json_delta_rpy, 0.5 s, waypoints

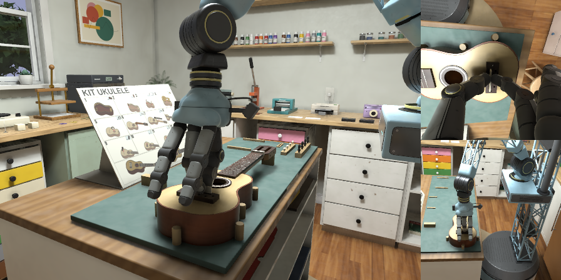R 461 442 106, -4 12 -99, 0 99 12, 0, tips 0 -12 175, 30 109 170, 0 9 178, -30 108 169. Base. Camera 197 908 307, 46 -86 -22, -88 -47 1

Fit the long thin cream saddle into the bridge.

{"arm": {"position": {"x": 3.1, "y": -0.6, "z": 1.4}, "rotation": {"roll": -0.5, "pitch": 3.6, "yaw": -0.1}, "thumb": {"thumb_x": 0.0, "thumb_y": 6.1, "thumb_z": -2.6}, "index": {"index_x": 0.0, "index_y": -5.5, "index_z": 3.0}, "middle": {"middle_x": 0.0, "middle_y": -10.8, "middle_z": -4.5}, "ring": {"ring_x": 0.0, "ring_y": -10.2, "ring_z": 5.8}}}
